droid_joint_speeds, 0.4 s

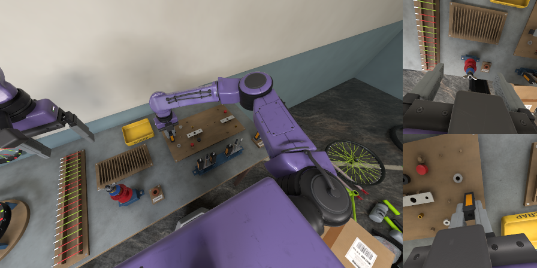R joints 99 23 69 84 -54 -87 -98, 539 -72 64, -1 0 -100, -3 100 0, 21. L joints 161 35 36 107 -11 -96 69, 443 201 312, 0 0 -100, 0 -100 0, 94. Torso joints 743. Base. Head -27 55. Camera 115 -33 621, 52 -26 -82, -45 -89 0

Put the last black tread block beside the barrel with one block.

[0.34, 0.33, -0.03, 0.43, 0.21, -0.15, 0.50, 0.87, 0.01, 0.00, 0.00, 0.00, 0.01, 0.00, 0.01, 0.00, -0.001, 0.000, 0.000, 0.000, 0.00, 0.00]
